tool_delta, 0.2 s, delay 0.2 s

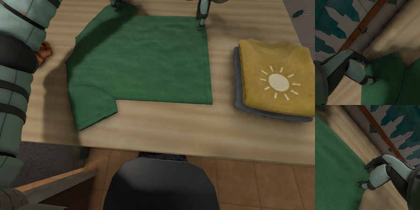R 133 277 390, 0 100 -1, 8 0 100, 40, tips 13 13 104, 18 66 105, 3 65 105. L -165 277 505, 0 100 0, -8 0 -100, 40, tips 13 -13 104, 18 -66 105, 4 -65 105. Base. Head 5 45. Camera 1081, -4 95 32, 100 4 0

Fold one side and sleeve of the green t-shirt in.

R500497503500500500491t500505500i500495500m500496500 L500503502500500500491t500495500i500505500m500504500 B500500500
